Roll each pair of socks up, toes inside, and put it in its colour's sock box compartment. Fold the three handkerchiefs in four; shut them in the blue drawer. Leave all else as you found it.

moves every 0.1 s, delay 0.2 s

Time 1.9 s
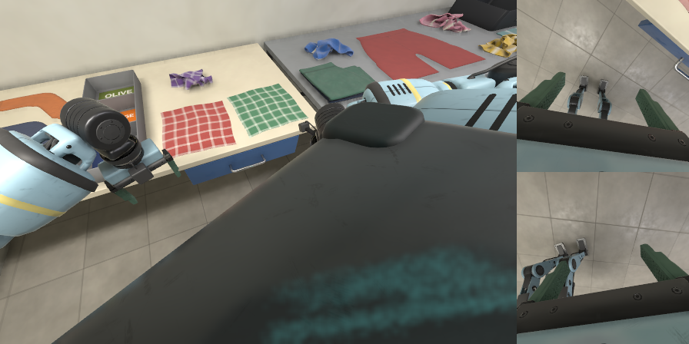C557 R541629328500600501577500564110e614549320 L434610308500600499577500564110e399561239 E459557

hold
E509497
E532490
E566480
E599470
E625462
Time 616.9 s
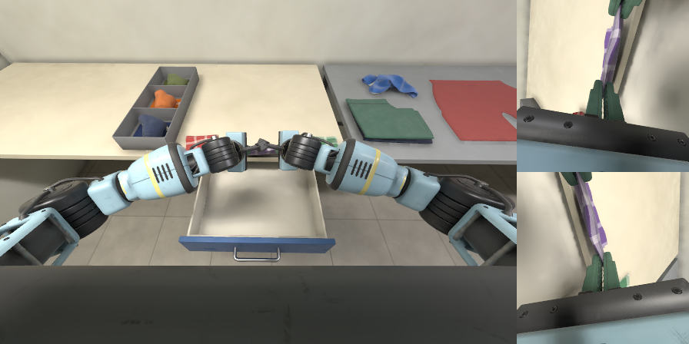C554 R518618360486572568501431573004e594580286 L492618358525571566499569427005e408582289 E500554

R496490489486499500500 L497490489486500500500
R496491486486499500500 L495491486486500500500
R495492485487500500500 L495492484487500500500
R495495487488500500500 L496496487488500500500
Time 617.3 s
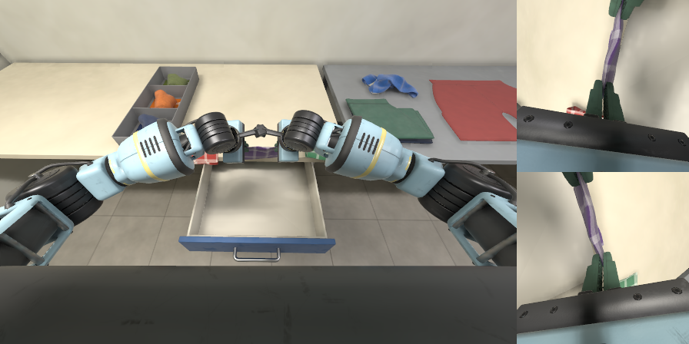C554 R516613356485584552501448585004e592575290 L491614353525583550499552415005e408577292 E500554

R495499491490500500500 L496500491490500500500
R497508496493500500500 L497508495492500500500
R497517498495500500500 L497516499495500500500
R497524499496500500500 L497524500497500500500
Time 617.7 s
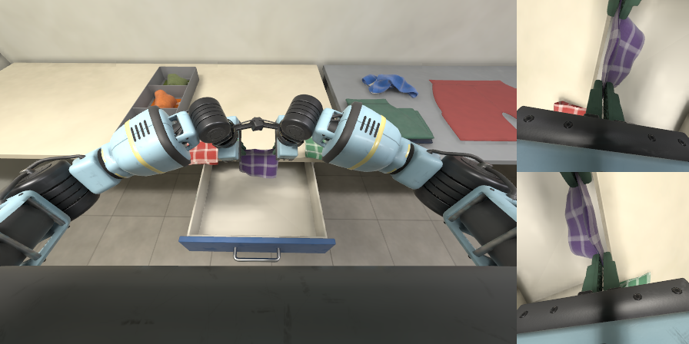C554 R514613352485591539501460592004e589574291 L489614349525589537499539408005e408575292 E500554

R498527500497500500500 L497527501497500500500
R499527501497501500500e495507498 L498527501497500500500
R499525501 L499525501498500500500
R499522503498500500500 L499523502498500500500
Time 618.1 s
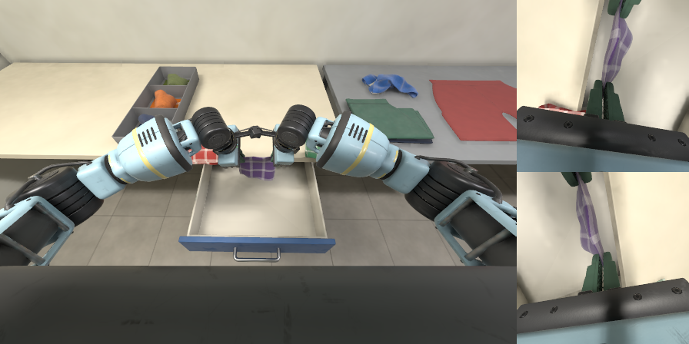C554 R514624351485593534501466594004e586577290 L488624349525591533498534406005e408579291 E500554

R499522503 L499523503
R500521504499500500500 L499521504499500500500
R500521503498500500500 L500521504498500500500
R500517503 L501517504
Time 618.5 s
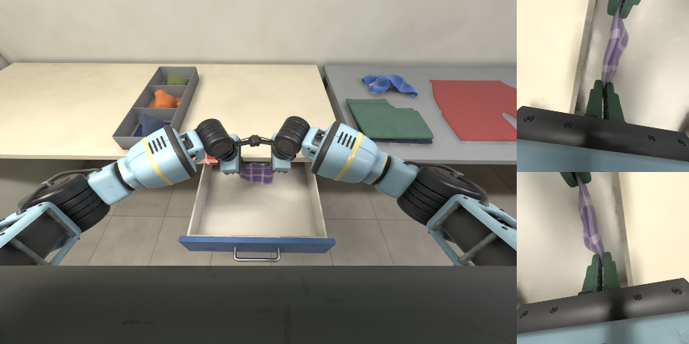C554 R513634353485594532501468595004e584581290 L488634350525592531498532405005e410583289 E500554

R501512503 L500512503
R501506502 L500506501
hold
L500500500
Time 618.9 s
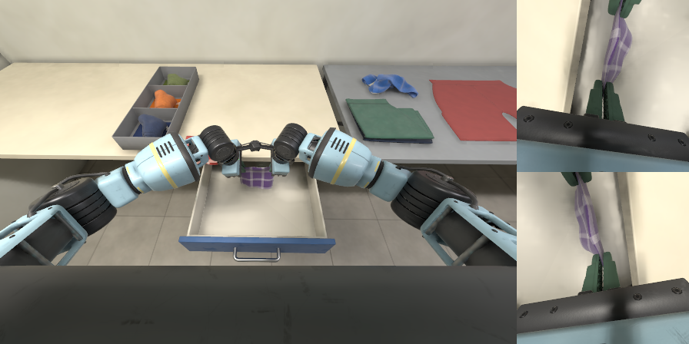C554 R513639354485594531501469595004e582582289 L488640351525592530498531405005e412585289 E500554

hold
R500500500
hold
hold
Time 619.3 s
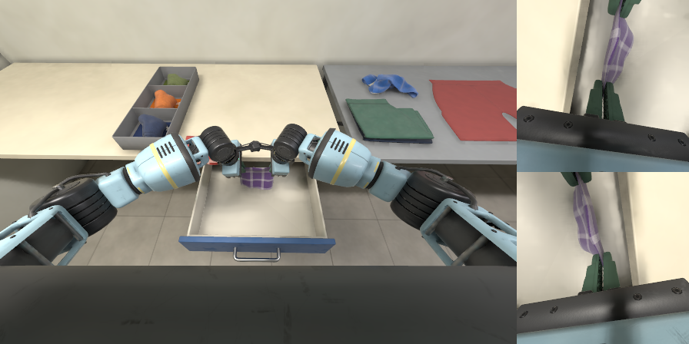C554 R513639354485594531501469595004e582582289 L488640352525592530498531405005e412585289 E500554

hold
hold
hold
hold
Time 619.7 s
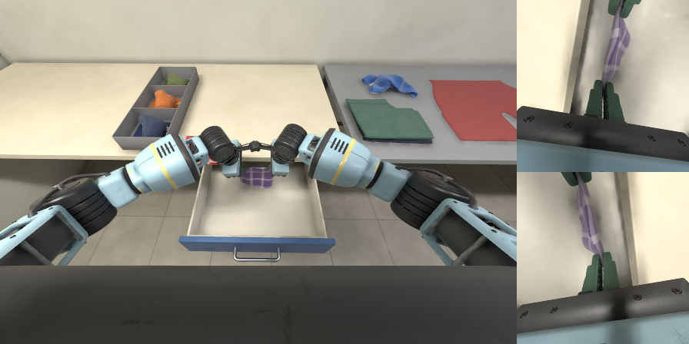C554 R513639354485594531501469595004e582583289 L488640352525592530498531405005e412585289 E500554

hold
hold
hold
hold
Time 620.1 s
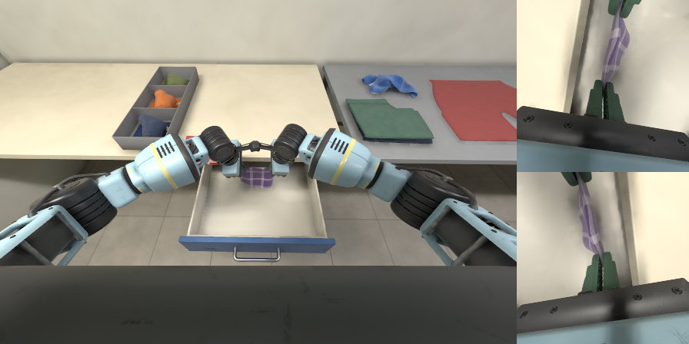C554 R513639354485594531501469595004e582583289 L488640352525592530498531405005e412585289 E500554

hold
R500500501
R500501505 L501502505
R499503509501500500500 L501503509501500500500
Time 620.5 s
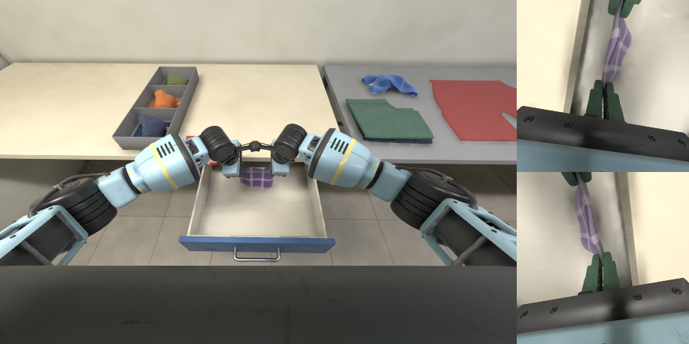C554 R513639354485594531501469595004e582582289 L488640352525592530498531405005e412585289 E500554

R499505508502500500500 L500505508502500500500
R500507504503500501500 L499507504503500500500
R501508495 L500509495
R501509488 L500509488
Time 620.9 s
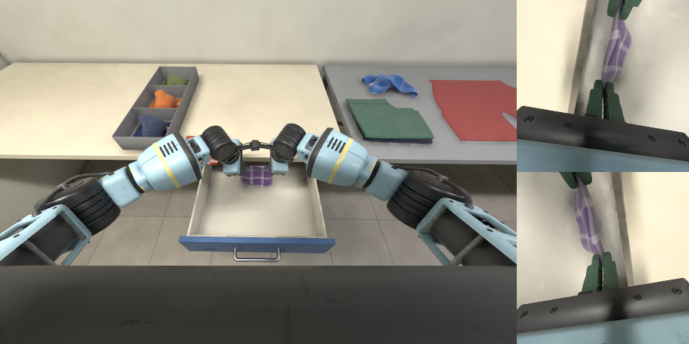C554 R513641357485593533501467594004e580583289 L488641354525592531498533406005e414585289 E500554

R500509484 L500509484
R499509483 L500509483
R500509484 L500509484e493503495
R500509485 L500508485
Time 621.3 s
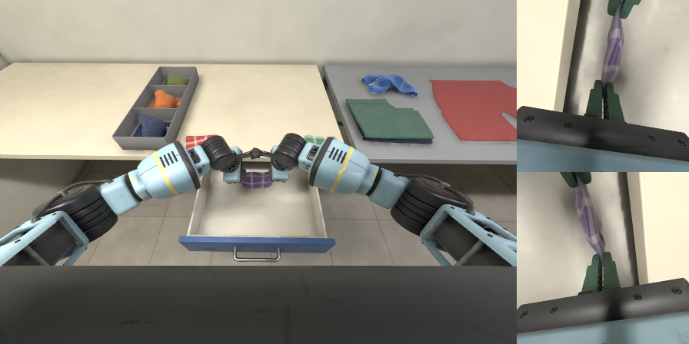C554 R513645351484593534501466594004e583586287 L488646348525591533499534406005e411588286 E500554

R500508485 L500509486
R500509485 L500509485499500500500
R500510486 L500509486
R500510487499500500500 L500510487499500500500
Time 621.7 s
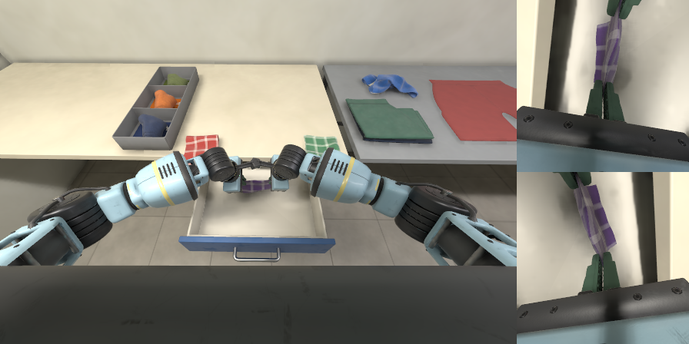C554 R513649345484593534501466594004e586589284 L488649342525591532499534406005e409590284 E500554

R500510487 L500512487
R500511487499500500500 L500511487499500500500
R500512487499500500500e502503497 L500512487
R500512487498500500500 L500512488498500500500
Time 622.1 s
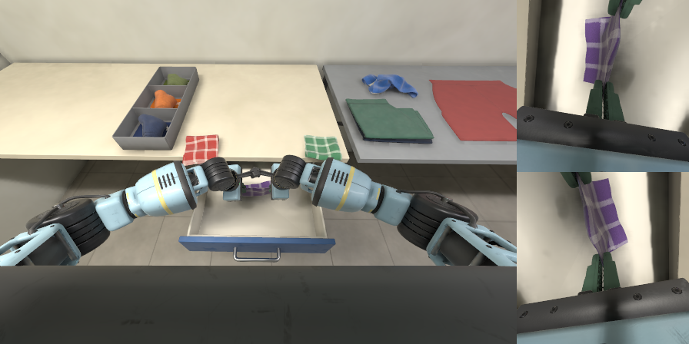C554 R513653339484593533501467594004e587592281 L488654336525592531499533405005e407593281 E500554

R500512488 L500513488
R500513488498500500500 L500513488498500500500
R500512488498500500500 L500512487498500500500
R500512488497500500500 L500512488497500500500
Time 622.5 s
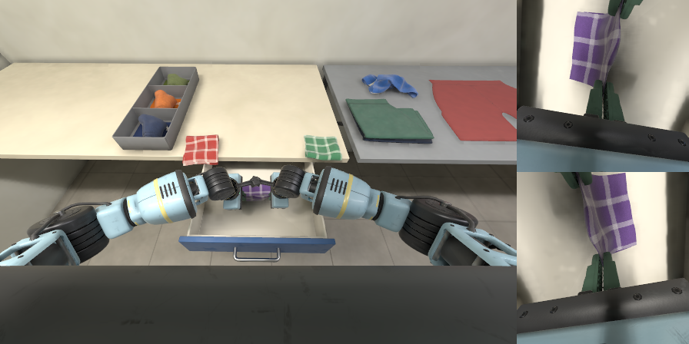C554 R513659334484594531501469595004e588594279 L488659331525592529499530405005e407595278 E500554

R500513487496500500500 L500513487496500500500
R500512487496500500500 L501513487496500500500
R500512486496500500500 L501512486496500500500
R500510486496500500500 L500510486496500500500
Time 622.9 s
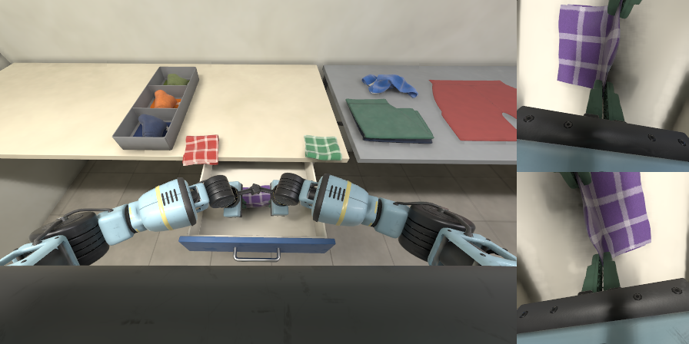C554 R513664329484595527501473596004e588595278 L488664326525594525499526404005e407597277 E500554

R500507489496500500500 L500507488496500500500
R500505491497500500500 L499506491497500500500
R500503495 L500504495
hold
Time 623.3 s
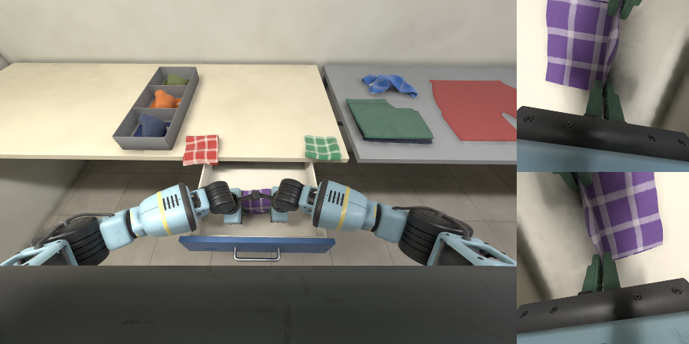C554 R513668324484596521502479598005e588597276 L488668321525595520499521402005e407599275 E500554

hold
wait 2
R500500497497500500509 L500499498497500500510
R500499495494500499522 L500499496494500500522
R501499494493500499500 L500498495493500500500
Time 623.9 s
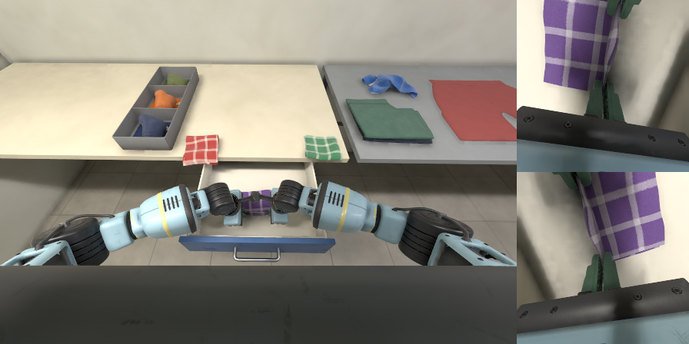C554 R513668323484597520502480598005e588597276 L488668320525595519499520402006e407599275 E500554

R500499495493499500500 L500498495494500500500
R500499497 L500499497496500500500
R500499499498500500500
hold
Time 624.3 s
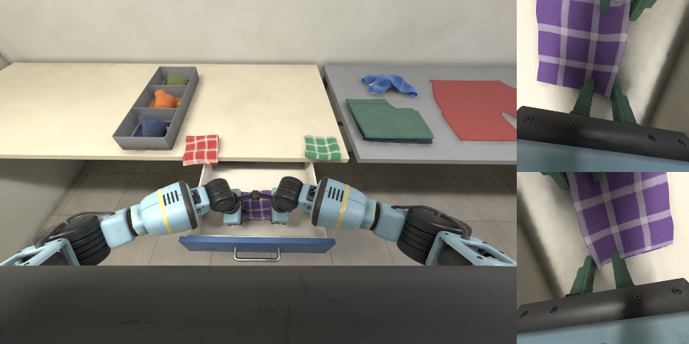C554 R513667321485598511501489599027e587597277 L488668318524596510499511401027e408598276 E500554

hold
R499499497498500500503 L500499496497500500503
R499497494495500500506 L500498493494500500507
R500492495494500500500 L500493494494500500500
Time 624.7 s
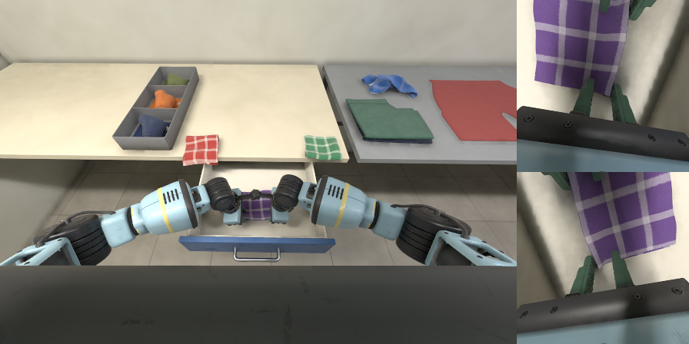C554 R513667320485598509501491600027e586597277 L488668318524597509499510400027e408598276 E500554

R500485497496500500504 L500486496496500500503
R500477500500500500500 L500477500499500500500
R500471503503500500500 L500471503503500500500e492488507
R500470505506501500500 L498470504507500500500
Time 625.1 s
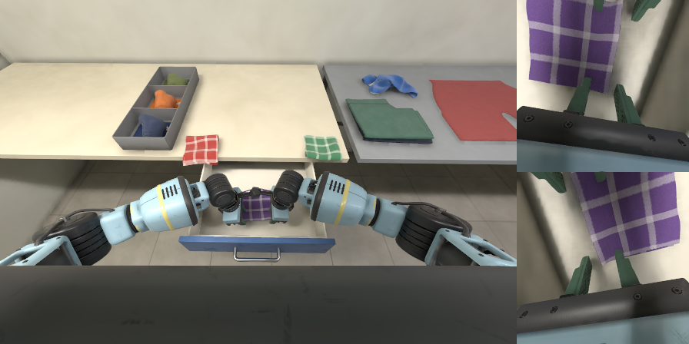C554 R513663318485599503501497600037e587595278 L487663315524597502499503400037e407596277 E500554

R500471505509501500503 L495471504509500500503
R499473504510500500500 L493472505509500500500
R499472505510500500500e508490505 L491472505510500500500
R499474504510500500500e507490505 L489474504510500500500
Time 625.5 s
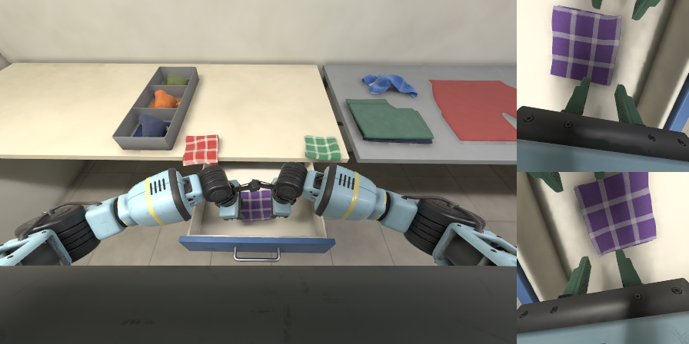C554 R513651320485598512502489599040e590592280 L487652317524596511499511401040e403593279 E500554

R500474504510500500504 L487474504510500501504
R499473505509500500500 L484473504509500501500
R499475504509500500500 L483475503509500500500
R499480503508500500500 L485480503508500500500
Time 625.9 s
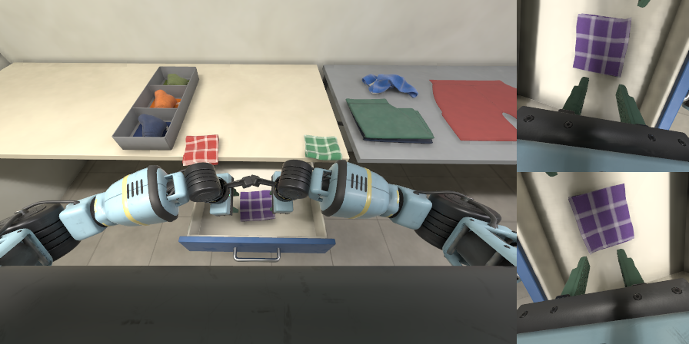C554 R512638322485595528502472596044e594587281 L481639319524593527499528404044e394587277 E500554

R499486502506500500500 L489486502505500500500
R500493502 L494492501503500500500
R500498501
R500500500
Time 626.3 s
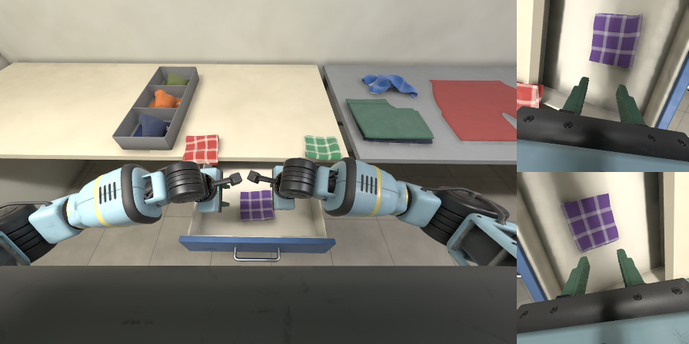C554 R512630323485591538502462592044e595586282 L475631320524590536499537407044e388585275 E500554

hold
R499500500 L499500501
R493498501503499500500 L493497502503500500500
R484496503507499500503 L485493504506500500503
R475494505511499501500 L476490506509501500500
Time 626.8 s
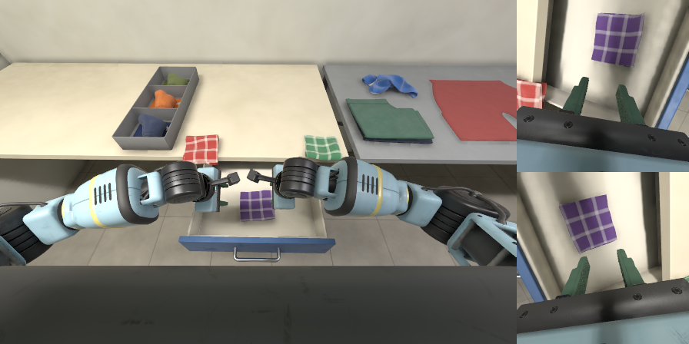C554 R512630323485591538502462592044e594586282 L475630321524590537499538408044e387584274 E500554

R469494508513499501504 L469488509512501500500
R466495509514499501500 L467489510514500500500
R467495510515499501504 L468492511514500500500
R468496511515499502500 L469494512514500500500
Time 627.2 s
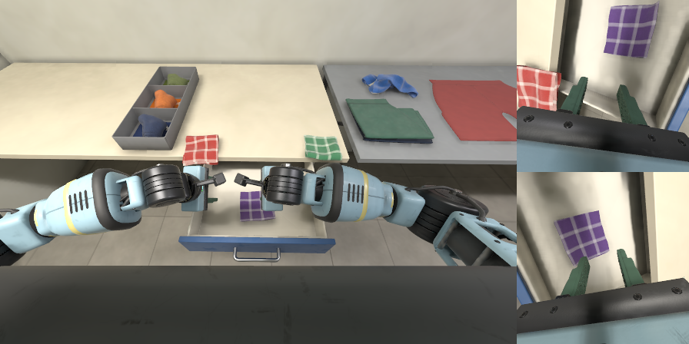C554 R502628326483585550501449586044e587587284 L466627323525584547498549413047e380581269 E500554

R470497512515499502500e475503504 L470495512514500500503
R471498512515499501500 L470497513514500500500
R471499513514499501500 L469498514514500500504
R471502514514499502503 L468502515513500500500
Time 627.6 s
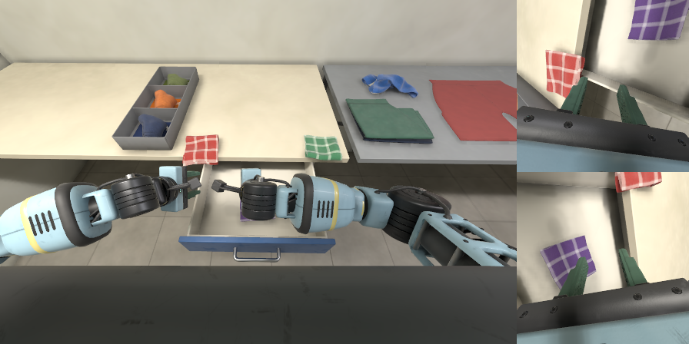C554 R487626331481570569500429571048e573590287 L451623329525571566499568427050e368576256 E500554

R471506515514498502500 L467505515513500500500
R472511515514498501500 L469509516514500500500
R474513516514498501500 L471512517514500500500e496503485
R477514518513498501500 L476514517513501500500
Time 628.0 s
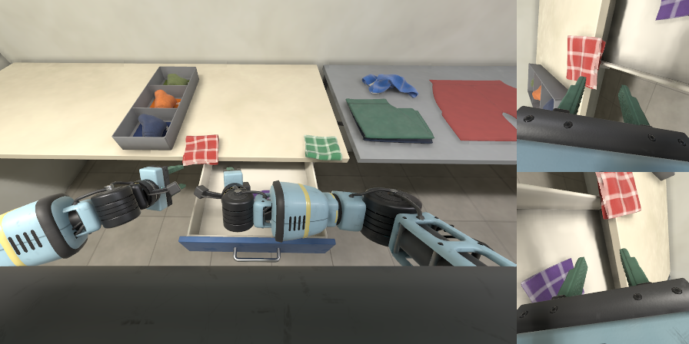C554 R474627338478553582500416555051e561593285 L437625336525556579499582442051e363574247 E500554

R481515519513498501500 L482515519514501501503
R485516520513499501503 L490519519513500501500
R488516520512500501500e475502493 L496521519512500500500
R491514517509500500500 L500518516510500500500
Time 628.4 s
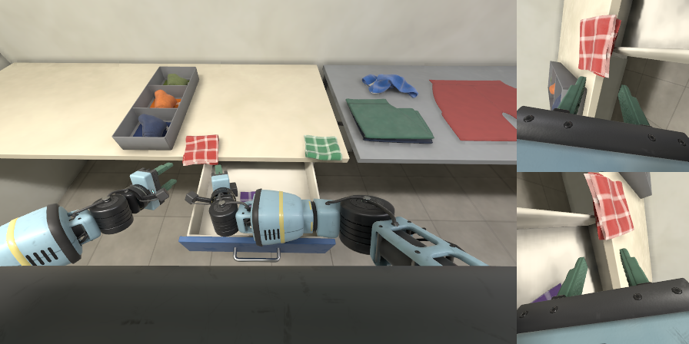C554 R465633346476536590500407537051e551596282 L428631344526539588499592460051e366582243 E500554

R495510513507500500500 L501515511507499500500
R498506506 L501508506504499500500
L501503502
hold
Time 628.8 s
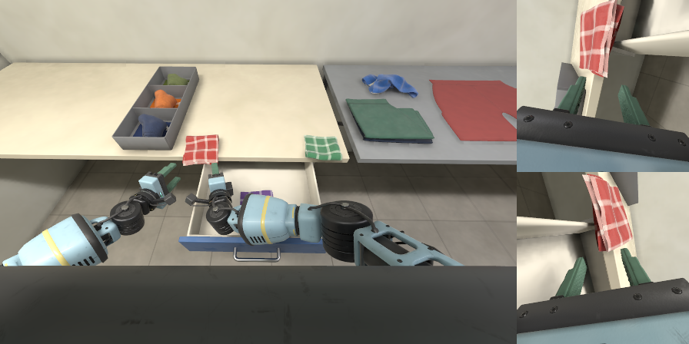C554 R462638352476524594500403525054e544596280 L428638350526528592500596471054e372592241 E500554

hold
hold
hold
R501502504500498500500 L501501503501500501500
R502503509500496501500 L502503507501499501500
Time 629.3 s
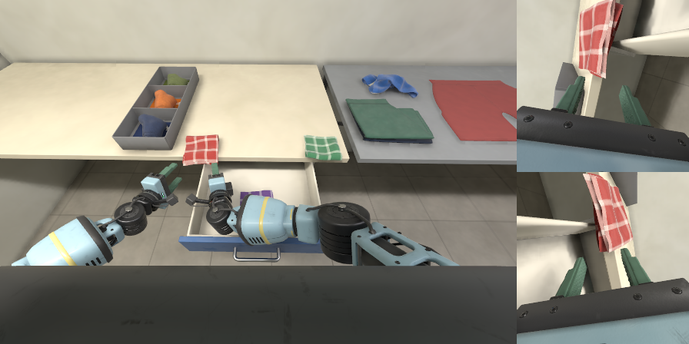C554 R462639352476524594500403524054e543596280 L428639350526527593500596472054e373594241 E500554

R503504515500493502500 L503504512501498501500
R502504518500491503503 L504505515502497501500
R499504518500491503500 L504504517502497500500
R497503518500492502500 L504503517502497500503
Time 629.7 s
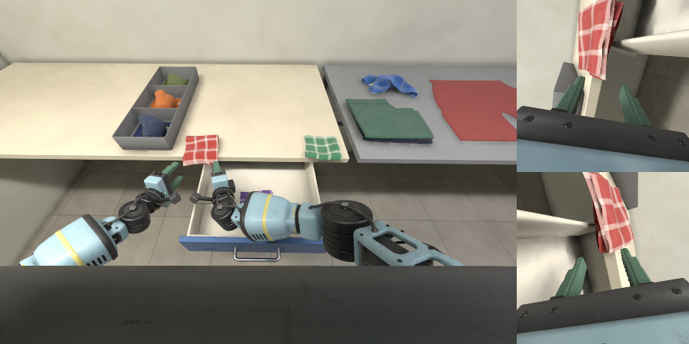C554 R463640357468523592500403524055e546595282 L429640354523526594499596474054e377597243 E500554

R495501518500495501500 L503501518
R494500518 L504500518500498501500
R493499518 L504500519500498501500
R494499518500500500503 L503500519500498500500
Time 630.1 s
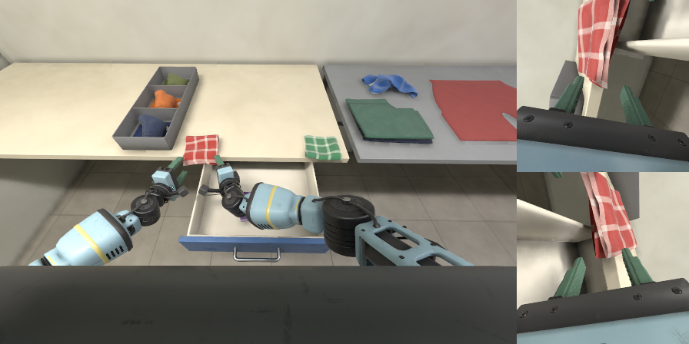C554 R462641364459522589500403524057e544593283 L431641361520524595499597476057e382600247 E500554

R495500515 L502500516
R496500511 L502500512500499501500e505498512
L501500506
hold
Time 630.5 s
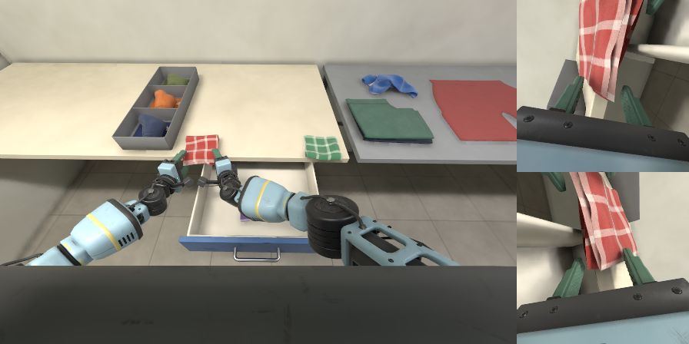C554 R459640372459522589500403524060e535591281 L432641368518524595500597476057e386601253 E500554

R500500500
L500500500
hold
R500499500500500500497
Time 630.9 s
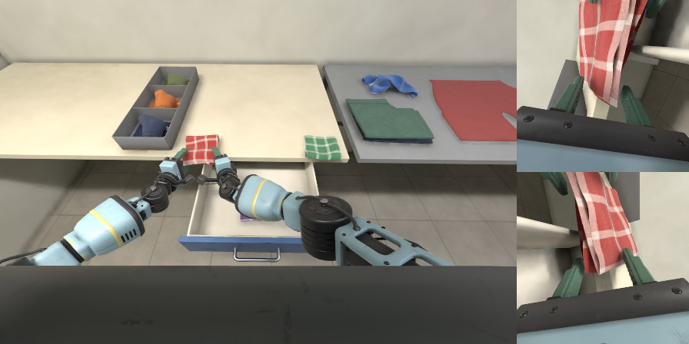C554 R459640373459522589500403524060e532590281 L432641370517524596499597476057e387601255 E500554

hold
R500498500500500500497 L500499500500500499497
R500497499 L500499499
R500496498 L499499498
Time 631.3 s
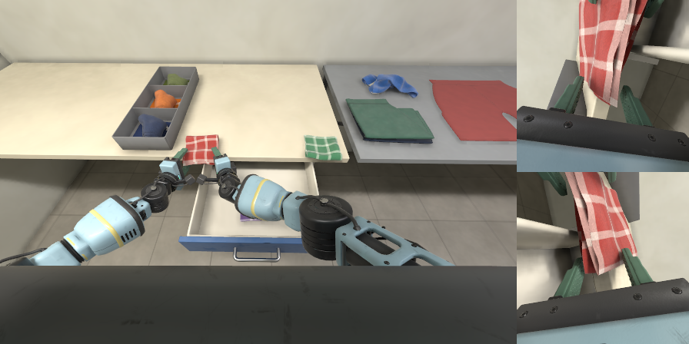C554 R459640373459522589500403524054e532590281 L432641370517524596499597476057e387601255 E500554

R500497497500500500497 L499499497
R500498495 L500498496500500499497
R500499494 L500499495
R501499493 L500499495
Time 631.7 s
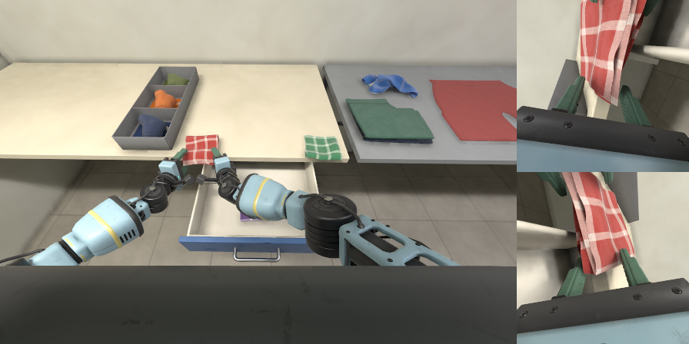C554 R458639372459522588500403524051e536590282 L432640369517524596500597476051e386600254 E500554

R501499493 L501499495
R500499494500500500491 L501499495500500500491
R501499496 L500498496
R500497498500500500492 L499497498500500500492
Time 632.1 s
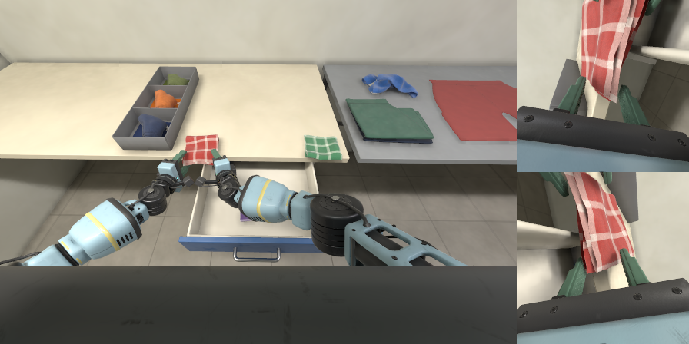C554 R458638369459522588500403524045e539591283 L432640367518524596500597476045e385600252 E500554

R500496499 L500496499
R499495499501500500490e502496504 L500495499500500501489
R500496499 L500496499
R500497499500500500496 L500497499500500500495
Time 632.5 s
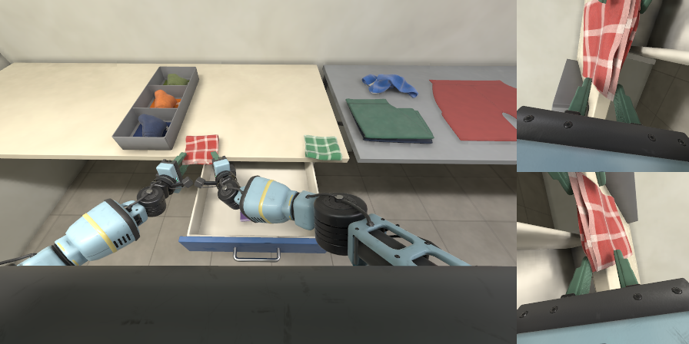C554 R459637368459522588500403524034e540591283 L432639366517524596500597476034e384600252 E500554

R501498500 L500498499
hold
R500499500 L500499500
hold
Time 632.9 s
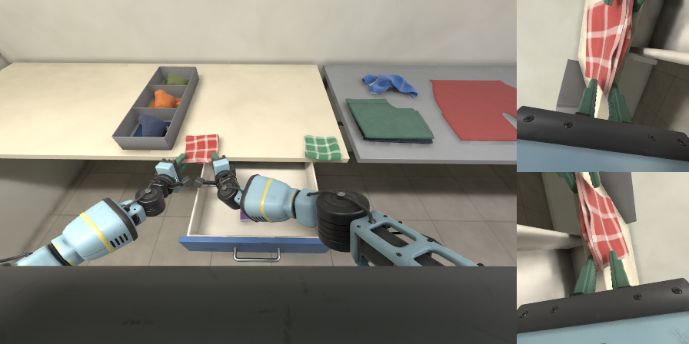C554 R459636368459522589500403524020e541590284 L432637365517524596500597476018e382598252 E500554

hold
hold
R500502499500500500493 L500501499500500500494
R500503499500500500480 L500502499500500500482
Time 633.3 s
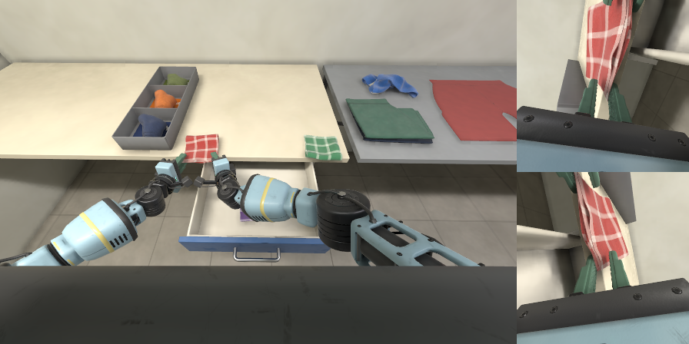C554 R459635368459522589500403524020e541590284 L432637365517524596500597476018e382598252 E500554

R499504498 L500503498
R499504498 L500504498
hold
R500504499499500500500
